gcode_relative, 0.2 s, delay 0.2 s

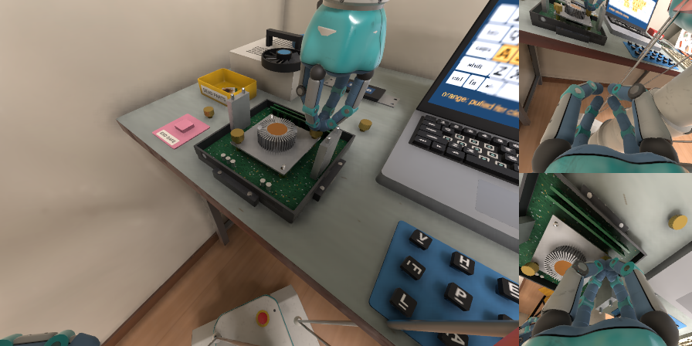R 331 -193 908, 0 0 -100, -91 -40 0, 2, tips 0 -7 124, 6 0 123, 0 8 124, -6 0 124. L 168 99 873, 19 -95 -26, -33 -31 89, 13, tips 0 14 123, 13 0 124, 0 -13 124, -13 0 123. Base. Head -21 50. Camera 145 -28 1067, 60 -23 -76, -36 -93 0

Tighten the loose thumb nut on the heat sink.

T1 G91 G1 X-0.1 Y0.0 Z-0.8 A0.0 B0.0 C-25.7 S0.0
T1 M100 (thumb) 0.0 1.4 -0.4
T1 M100 (middle) 0.0 -2.0 -0.5
T2 G91 G1 X0.0 Y0.0 Z0.0 A0.0 B0.0 C0.0 S13.2
